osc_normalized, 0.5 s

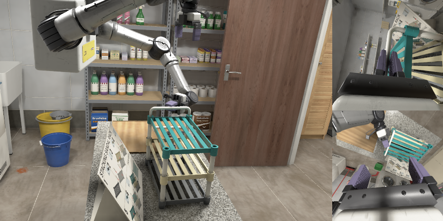R 511 76 1435, 1 2 -100, 69 -72 -1, 94. L 455 54 1103, -61 -79 1, 0 -1 -100, 12. Base. Camera 409 -1279 1567, 2 94 -34, 100 0 7

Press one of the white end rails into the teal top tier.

[0.000, 0.000, 0.000, 0.000, 0.000, 0.000, -1.00, 0.002, -0.005, 0.010, -0.004, -0.003, 0.005, 0.33, 0.000, 0.000, 0.000]
